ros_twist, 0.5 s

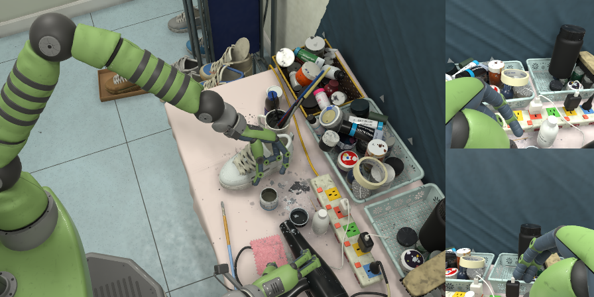R 660 -218 982, 40 48 -78, 91 -17 37, 72, tips 15 -2 146, 23 84 144, 6 87 144. L 711 21 956, -1 -56 -83, -99 -9 8, 40, tips 16 -1 145, 15 -78 144, 6 -34 80. Camera 470 -564 2106, 11 52 -85, 94 -32 -7

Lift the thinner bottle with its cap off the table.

right_twist: {linear: {x: -0.035, y: 0.073, z: -0.050}, angular: {x: 0.58, y: 0.02, z: 0.06}}
right_gripper: {position: 0.081}
right_thumb: {thumb_x: 0.000, thumb_y: 0.000, thumb_z: 0.000}
right_index: {index_x: 0.000, index_y: 0.000, index_z: 0.000}
right_middle: {middle_x: 0.000, middle_y: 0.000, middle_z: 0.000}
left_twist: {linear: {x: 0.056, y: -0.059, z: -0.059}, angular: {x: -0.49, y: -0.27, z: 0.44}}
left_gripper: {position: 0.040}
left_thumb: {thumb_x: 0.000, thumb_y: 0.000, thumb_z: 0.000}
left_index: {index_x: 0.000, index_y: 0.000, index_z: 0.000}
left_middle: {middle_x: 0.000, middle_y: 0.000, middle_z: 0.000}
